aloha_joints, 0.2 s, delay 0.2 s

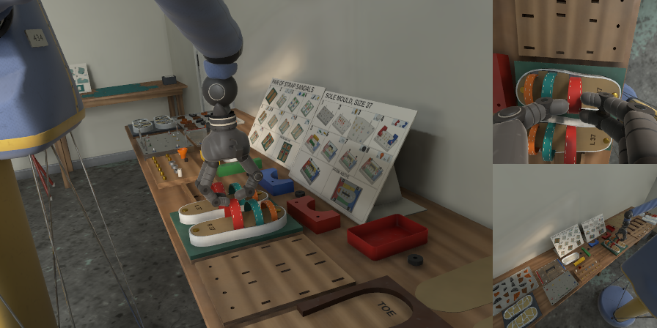R joints 98 43 -119 125 -68 -8 -27, 575 -216 79, -1 0 -100, -96 -28 1, 17, tips 0 -21 158, 15 18 160, -15 18 160. Torso joints 781. Base. Camera 589 -1138 474, 3 95 -32, 99 -6 -9
[1.713, 0.754, -2.081, 2.189, -1.179, -0.143, -0.477, 0.11, 0.000, -0.021, 0.158, 0.015, 0.018, 0.160, -0.015, 0.018, 0.160, 0.781, 0.000, 0.000, 0.000]

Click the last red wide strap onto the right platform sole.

[1.693, 0.751, -2.087, 2.174, -1.168, -0.158, -0.491, 0.01, 0.000, -0.007, 0.151, 0.015, 0.006, 0.155, -0.015, 0.007, 0.155, 0.780, 0.000, 0.000, 0.000]
